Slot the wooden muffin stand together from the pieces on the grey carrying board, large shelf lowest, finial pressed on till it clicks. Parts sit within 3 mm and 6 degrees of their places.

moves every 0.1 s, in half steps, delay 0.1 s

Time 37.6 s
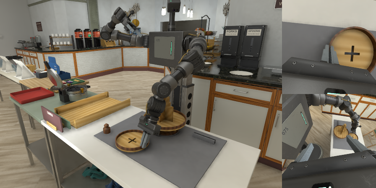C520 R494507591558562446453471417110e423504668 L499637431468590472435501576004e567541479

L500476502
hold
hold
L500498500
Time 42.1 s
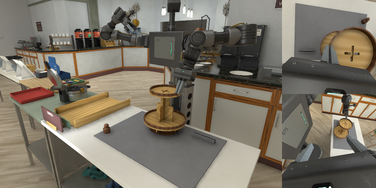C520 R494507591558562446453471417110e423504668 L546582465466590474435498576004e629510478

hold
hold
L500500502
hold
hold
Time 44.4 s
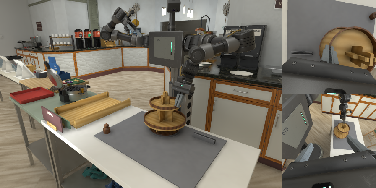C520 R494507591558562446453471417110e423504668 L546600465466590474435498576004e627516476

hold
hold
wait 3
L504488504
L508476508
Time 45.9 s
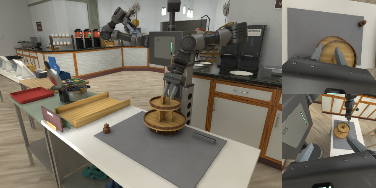C520 R494507591558562446453471417110e423504668 L530586463464590474438498578041e613507474

L400538513496506502500
L403550521496504502505
L403556525498504502500
L403556527498504504505
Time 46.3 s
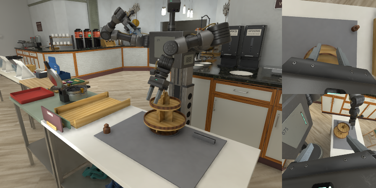C520 R494507591557562446453471417110e423504668 L509593465463589474440499580051e591509473

L403556527496506504500e401530517
L403558527496506504505
L405556524
L403558525498504502505
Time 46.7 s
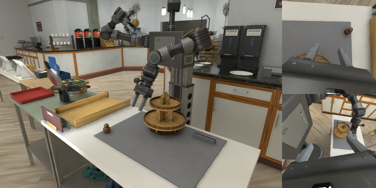C520 R494507591558562446453471417110e423504668 L489604470460588474444499583061e570516476

L401556525498506502500
L405556524496506502505
L407554524
L413550522496504502500
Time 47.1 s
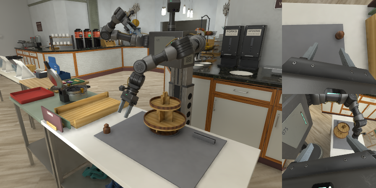C520 R494507591558562446453471417110e423504668 L468616475459587474446499584071e551526484

L433540517498504502500
L457526512
L482512505
L496504500498500502500
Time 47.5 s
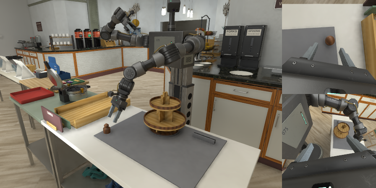C520 R494507591558562446453471417110e423504668 L454624479458587475448500586071e538534494

hold
hold
hold
L494512496
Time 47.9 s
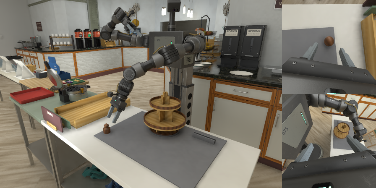C520 R494507591558562446453471417110e423504668 L453625479457586474448500586071e538535495

L488526493500500500497
L479544487
L473556483
L473554483500500500496
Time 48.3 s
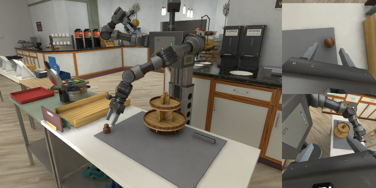C520 R494507591558562446453471417110e423504668 L451630477457587474448500586068e535539498

L477542487500500500494
L486528493
L492516496
hold
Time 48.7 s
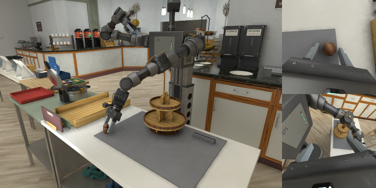C520 R494507591558562446453471417110e423504668 L446639475458587474449500586062e529549507

hold
hold
L500500500500500502460
L500500500500500502460
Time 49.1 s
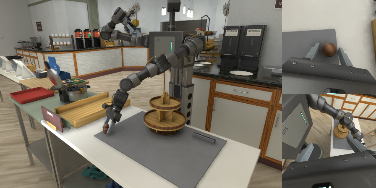C520 R494507591558562446453471417110e423504668 L446640474457587474449500586062e528550509

L500500500500500500460
L500500500500500500460
L500500500500500500490
L500500500500500500490
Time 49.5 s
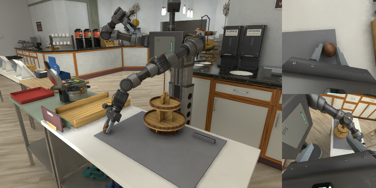C520 R494507591558562446453471417110e423504668 L446640474457586474449500586041e528550508

L500498500500500500490
L500492500
L500484500
L500474500
L502468500
